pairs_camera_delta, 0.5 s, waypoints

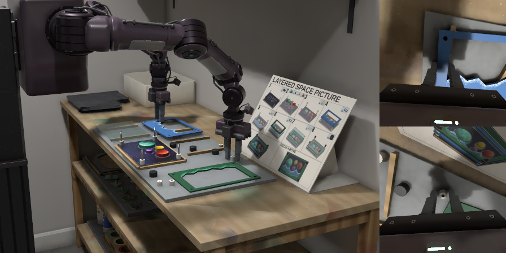R 143 100 1720, 0 96 28, 80 17 -57, 26. L -125 -35 2149, 0 96 28, 49 25 -83, 25. Base. Camera 609, 0 -96 -28

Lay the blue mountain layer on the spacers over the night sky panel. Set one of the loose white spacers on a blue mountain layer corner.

R: position x=+0 y=-5 z=-1 rotation rx=+0.1 ry=-0.5 rz=-0.3 grip=-26 | L: position x=+0 y=-4 z=-2 rotation rx=-0.2 ry=-0.5 rz=-0.2 grip=-25 | base forward=+0 left=+0 turn_left=+0.0
